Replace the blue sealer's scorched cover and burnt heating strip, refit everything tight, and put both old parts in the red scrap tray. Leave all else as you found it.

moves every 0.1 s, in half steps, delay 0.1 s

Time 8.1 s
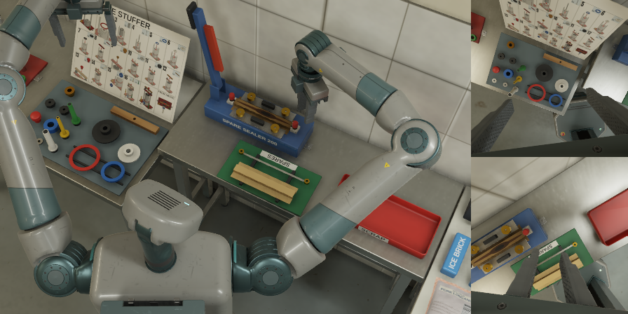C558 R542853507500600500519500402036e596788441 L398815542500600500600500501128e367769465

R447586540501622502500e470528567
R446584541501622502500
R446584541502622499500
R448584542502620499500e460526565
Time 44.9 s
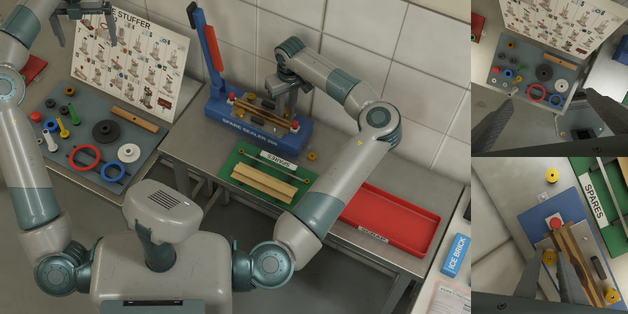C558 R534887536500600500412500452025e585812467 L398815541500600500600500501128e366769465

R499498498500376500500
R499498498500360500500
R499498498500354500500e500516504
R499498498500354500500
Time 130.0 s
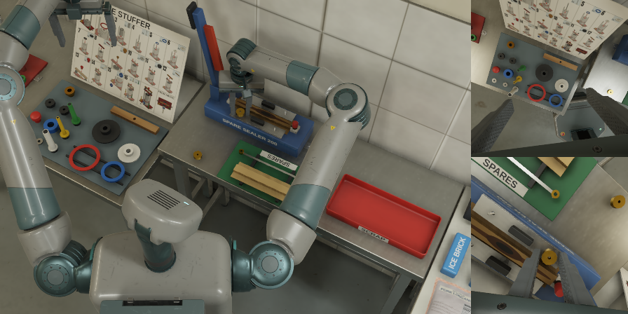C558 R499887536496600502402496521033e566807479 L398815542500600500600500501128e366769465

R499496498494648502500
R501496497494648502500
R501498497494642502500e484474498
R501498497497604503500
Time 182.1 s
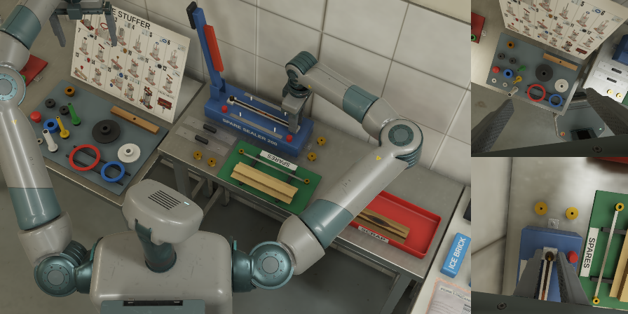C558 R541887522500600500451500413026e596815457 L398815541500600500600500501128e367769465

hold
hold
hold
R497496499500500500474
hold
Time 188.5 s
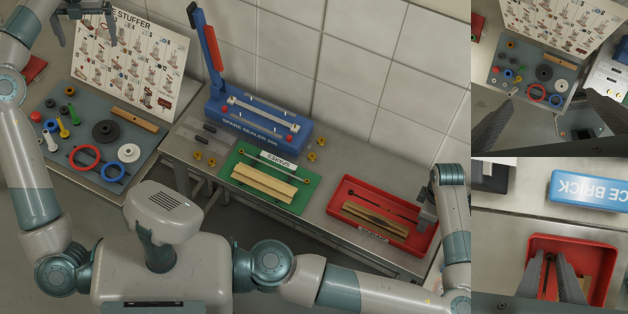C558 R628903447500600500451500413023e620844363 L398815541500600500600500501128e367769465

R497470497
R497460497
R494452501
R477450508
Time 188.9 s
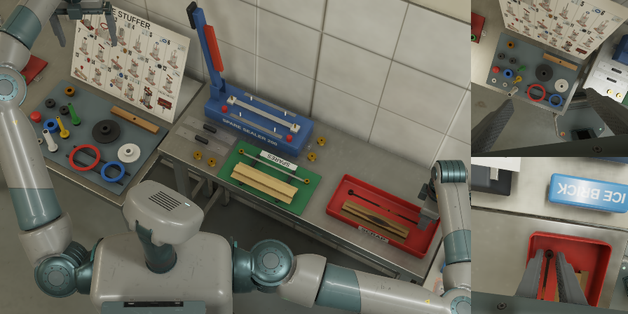C558 R628898447500600500451500413023e620843363 L398815541500600500600500501128e367769465

R454450520
R419458534e510498548
R392466548
R373476559
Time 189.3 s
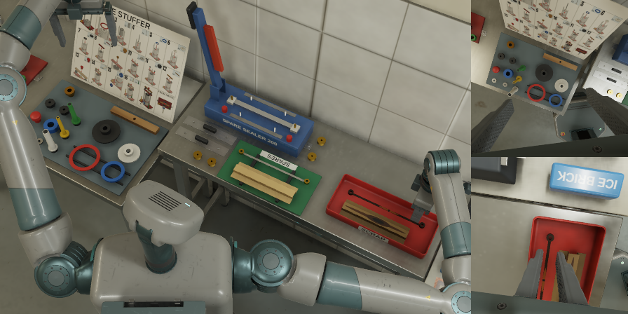C558 R618891452500600500451500413023e622843369 L398815541500600500600500501128e367769465

R365486562
R363492561
R363494561
R363496561501498502500
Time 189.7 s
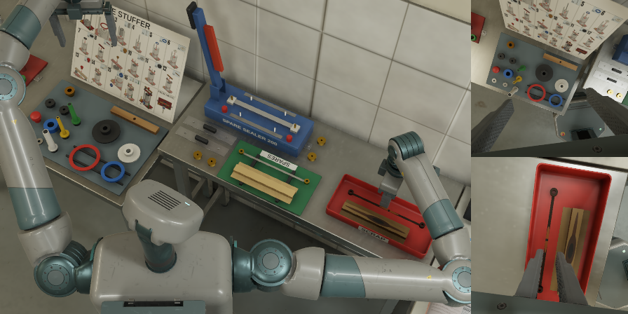C558 R596889462501600500451500413023e623839384 L398815542500600500600500501128e366769465

R363498561
R361500561
R361500561
R361500561
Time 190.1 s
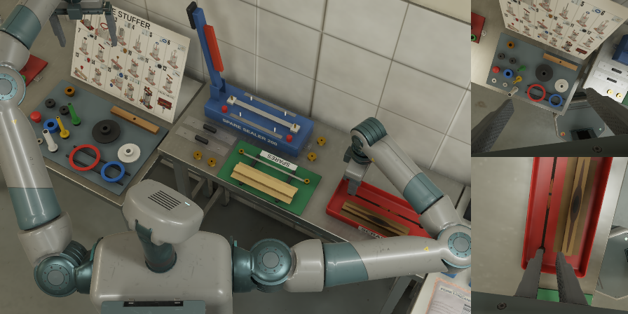C558 R574889472501600500451500413023e623835404 L398815541500600500600500501128e366769465

R363500561e466478645
R363502561e456474647
R363502561e447474646
R363502561e436476647
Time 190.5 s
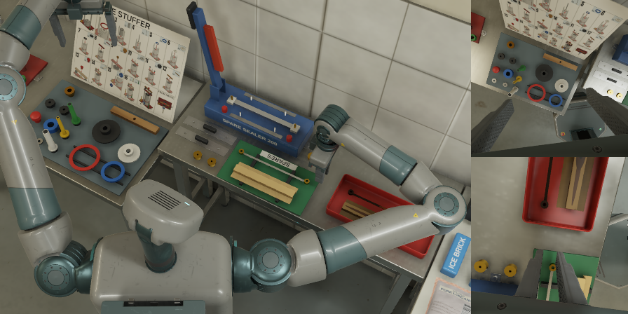C558 R552890482500600499451500413023e616832428 L398815542500600500600500501128e367769465

R363500561e427480644
R365500560e418482639
R369498560e417482627
R385498551e422486607
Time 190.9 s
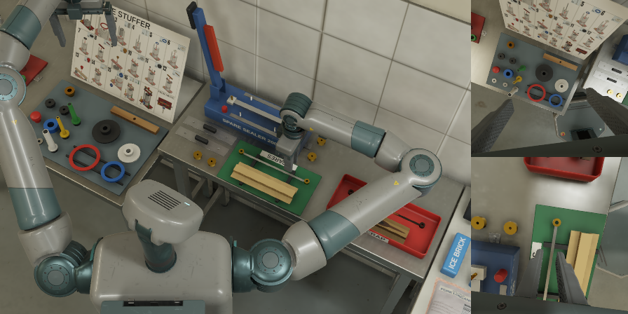C558 R531891492500600499451500413023e604828450 L398815542500600500600500501128e367769465

R407498542
R438498524
R468498511
hold
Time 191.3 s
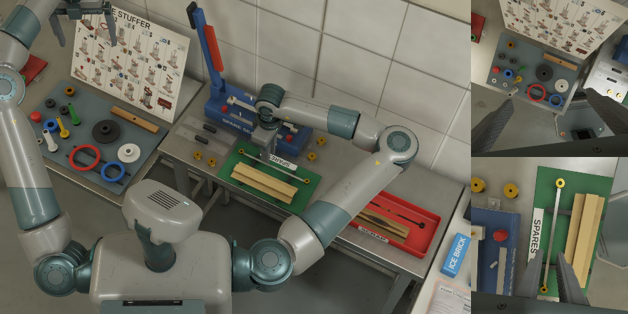C558 R519891498500600499451500413023e595827461 L398815542500600500600500501128e366769465

hold
hold
hold
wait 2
R501498497
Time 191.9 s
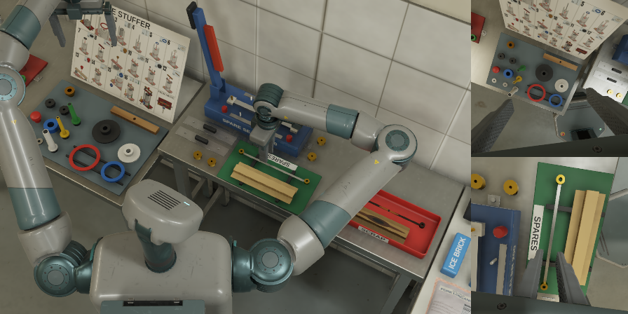C558 R518891498500600500451500413023e595827461 L398815541500600500600500501128e366769465

hold
hold
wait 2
R498522496
R498544496
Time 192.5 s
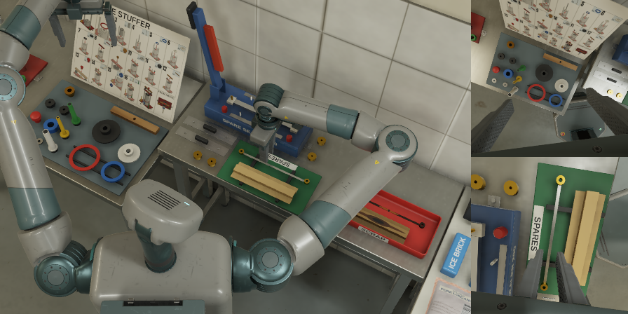C558 R519891498500600500451500413023e595827461 L398815541500600500600500501128e366769465

R500556496
R501550497
R499536498
R499524498
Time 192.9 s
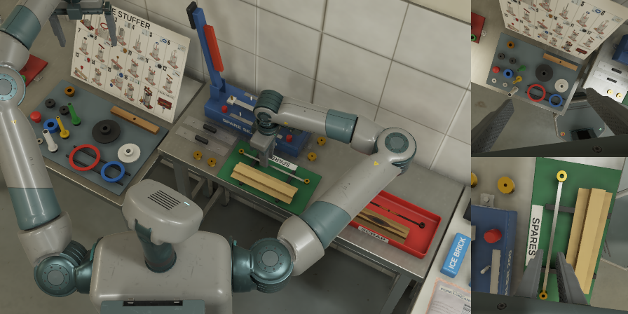C558 R519899498500600500451500413023e596832461 L398815542500600500600500501128e367769465

R499514498
R498508496
hold
hold
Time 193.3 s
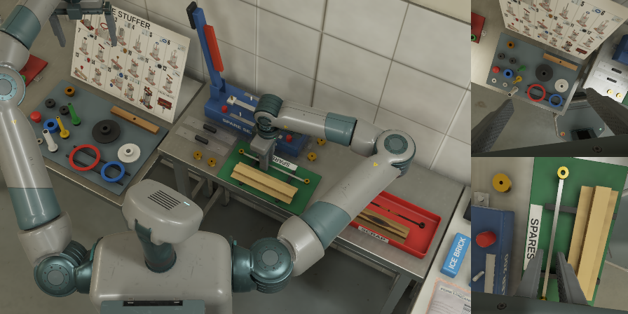C558 R519902498500600500451500413023e596833461 L398815541500600500600500501128e366769465

hold
R499498498502500499496
hold
hold
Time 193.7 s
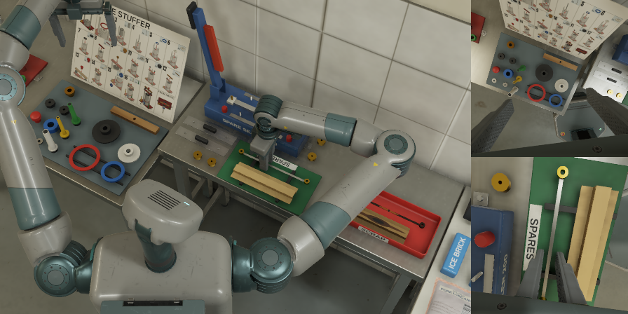C558 R519902498500600500451500413019e596833461 L398815541500600500600500501128e366769465

R500498500500500500496
hold
R499498498500500500496
hold
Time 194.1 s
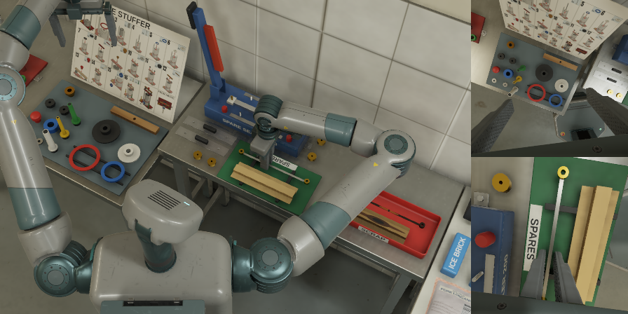C558 R519902498500600500451500413011e596833461 L398815541500600500600500501128e366769465

R497498499500500500497
hold
R497498499500500500497
hold
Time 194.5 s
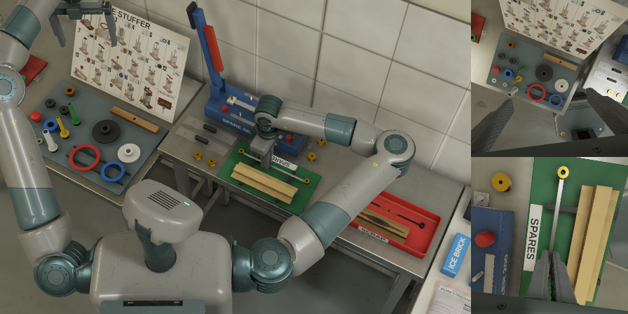C558 R519902498500600500451500413005e595833462 L398815541500600500600500501128e366769465

hold
R499496498500500500506
hold
hold
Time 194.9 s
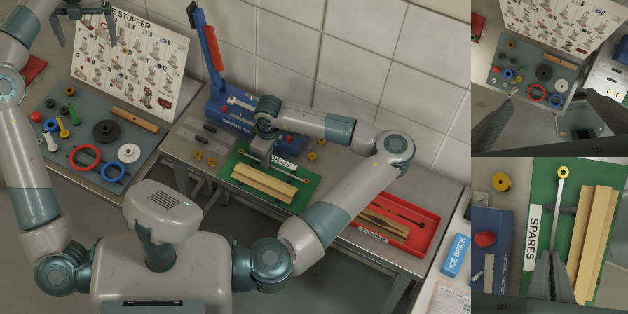C558 R519902498500600500451500413005e595833462 L398815541500600500600500501128e366769465

R499498498
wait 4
R499492498
R499482498
R498460505
R497442514
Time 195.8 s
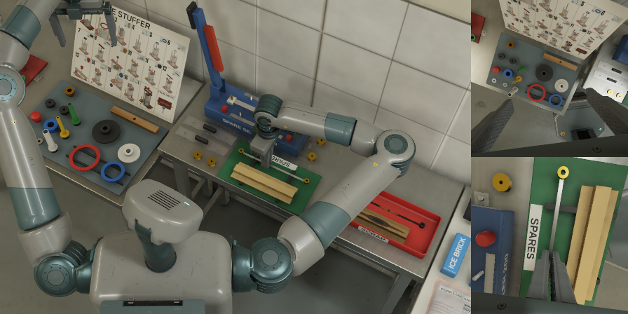C558 R519900498500600500451500413005e596832461 L398815542500600500600500501128e366769465

R492426538
R487418562e465456530
R482420586
R480430602
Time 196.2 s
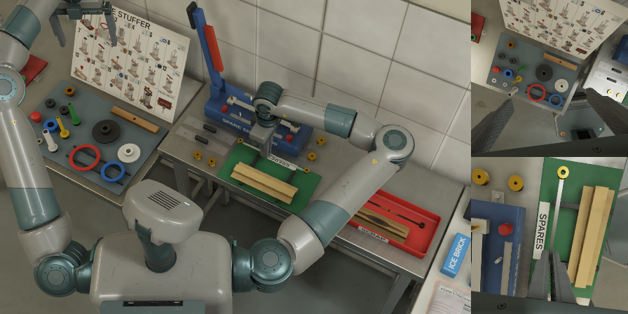C558 R518889505500600500451500413005e591826465 L398815541500600500600500501128e366769465

R479446613
R478458618502502499500
R478474618
R479490613
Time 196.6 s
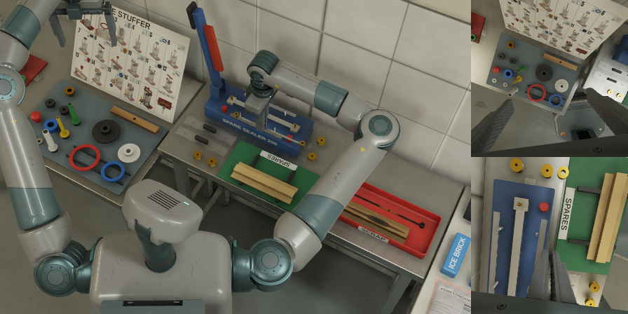C558 R514881523500600499451499413005e581822474 L398815542500600500600500501128e366769465

R483512592
R487526566
R494526537
hold
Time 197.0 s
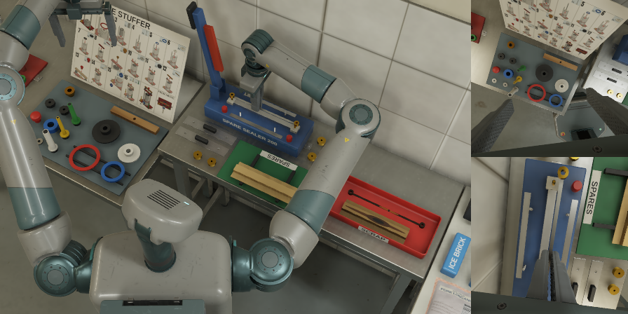C558 R512882538500600499451499413005e573824480 L398815542500600500600500501128e366769465

hold
hold
hold
hold
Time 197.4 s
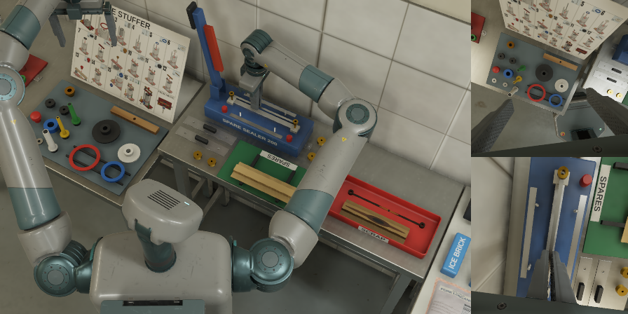C558 R511884539500600500451500413005e572824480 L398815541500600500600500501128e366769465

R499500498
R499504498
R499508498
R501512497
hold
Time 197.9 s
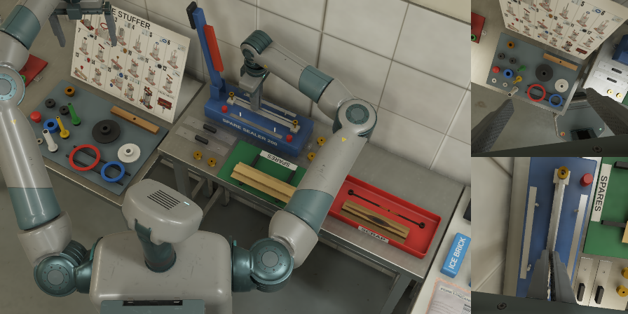C558 R511885539500600500451500413005e572825480 L398815541500600500600500501128e366769465

R501504497
hold
hold
R499506498
R499512498e498502501
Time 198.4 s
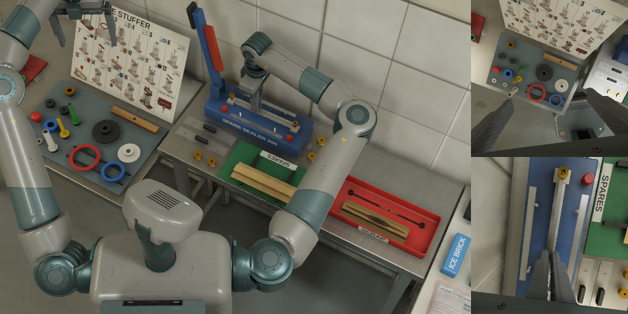C558 R512886539500600500451500413005e573826480 L398815541500600500600500501128e366769465

R499514498
R499510498500500500511
hold
hold
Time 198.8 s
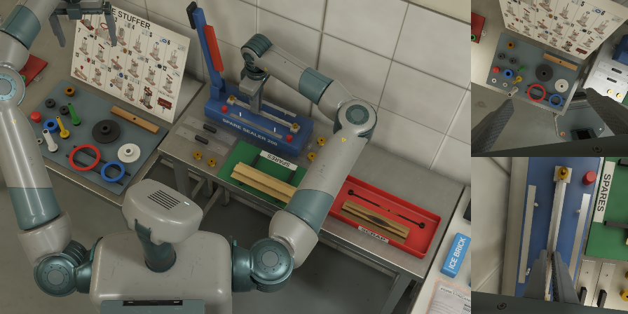C558 R512888539500600500451500413016e573826480 L398815542500600500600500501128e366769465

R499500498
hold
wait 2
R498490496
R497480497501500502500
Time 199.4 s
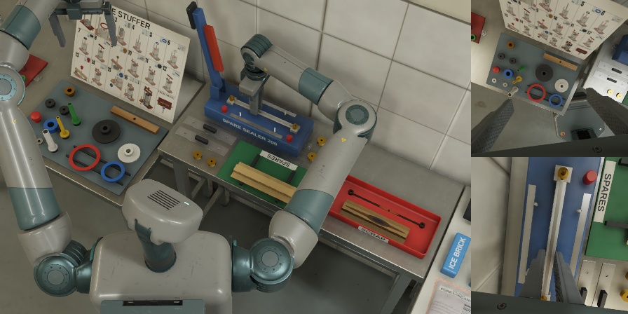C558 R512888539500600500451500413016e573826480 L398815542500600500600500501128e366769465

R487466499505500507500
R471456499508500514500
R444454502514500522500
R418460502517500530511
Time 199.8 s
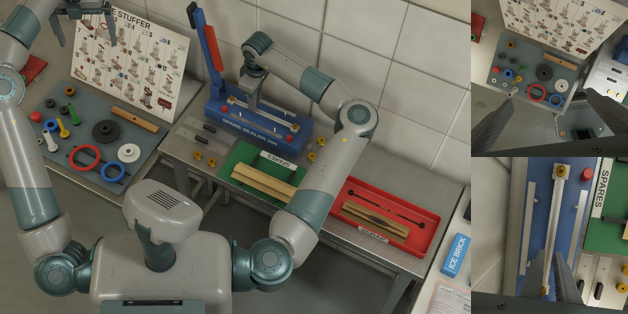C558 R508883539494600504451500413016e574824479 L398815541500600500600500501128e366769465

R402472505519500533500
R398486504519500533500
R413500505517500530500
R432510503513500525500
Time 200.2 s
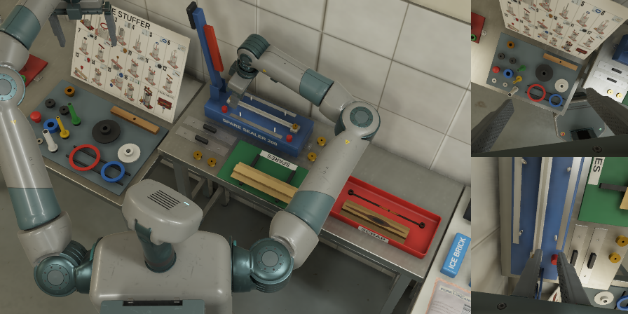C558 R492880540477596514451500413027e574827479 L398815541500600500600500501128e366769465

R459510500
hold
hold
hold
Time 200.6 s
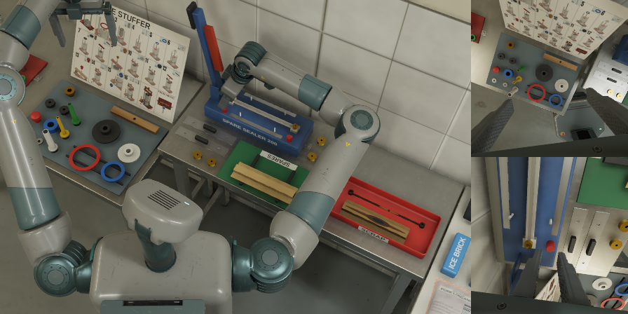C558 R487881541470594517451500413027e575830479 L398815542500600500600500501128e366769465

R499498498
hold
R499508498
R499526498
R499540498
R499542498
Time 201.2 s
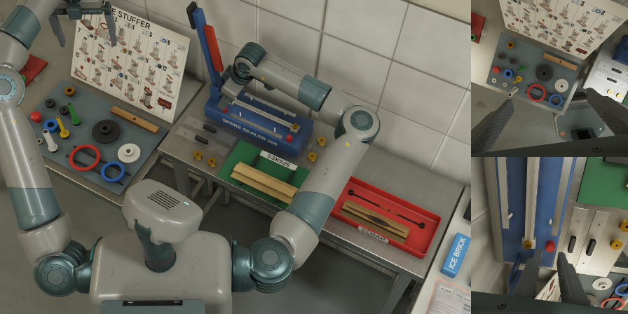C558 R487883540470594516451500413027e575832479 L398815541500600500600500501128e366769465

R499534498
R499524498
R499514498
R499508498
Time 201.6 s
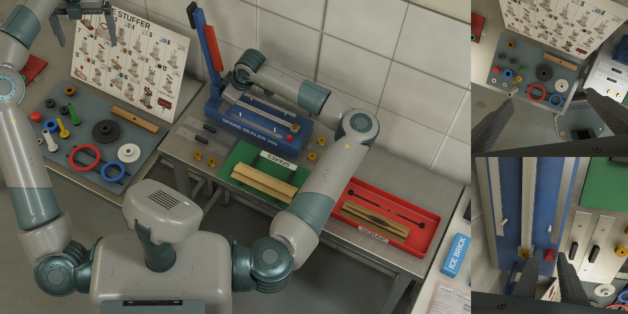C558 R487889541470594516451500413027e575834479 L398815542500600500600500501128e366769465

hold
hold
R501500497502500499481
hold
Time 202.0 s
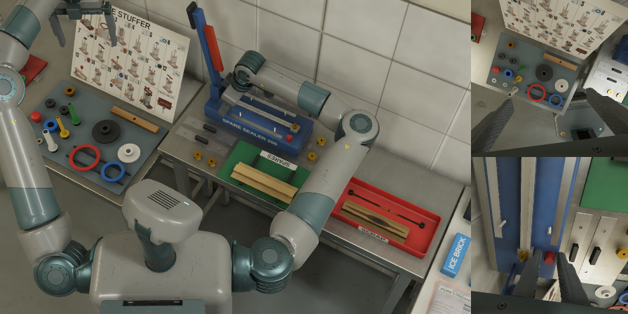C558 R487890541470594517451500413025e575835479 L398815541500600500600500501128e366769465

R499498498
hold
R499498498
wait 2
R499492498
R499482498
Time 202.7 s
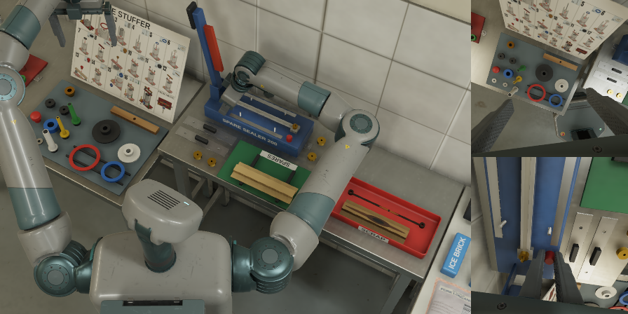C558 R487890541471594517451500413017e575835479 L398815542500600500600500501128e366769465

R503460501e494476502
R506440508
R516434523
R525444539
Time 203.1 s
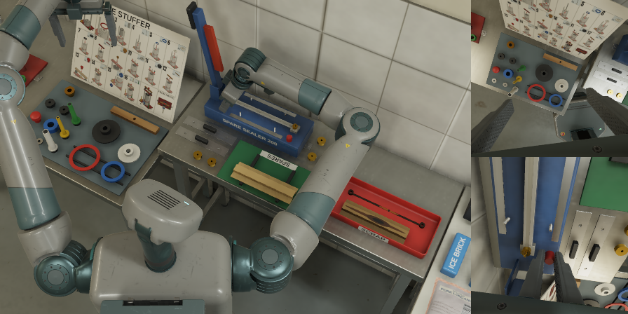C558 R488884542471594517451500413017e575830479 L398815542500600500600500501128e366769465

R530478546
R526506541
R518520527
hold
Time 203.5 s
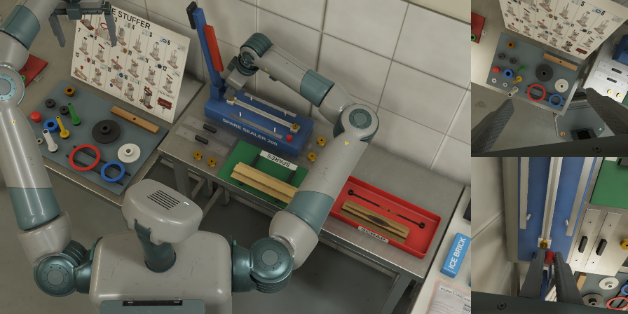C558 R492881548470594517451500413017e574830480 L398815542500600500600500501128e366769465

hold
R501498497
hold
hold
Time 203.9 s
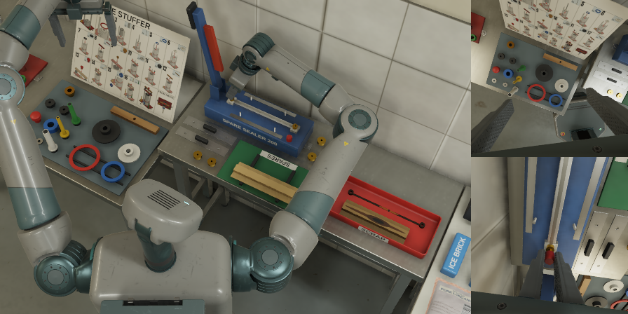C558 R493882550471594517451501413017e574830480 L398815541500600500600500501128e366769465

R499500498
R499502498
R499506498
R499510498
hold
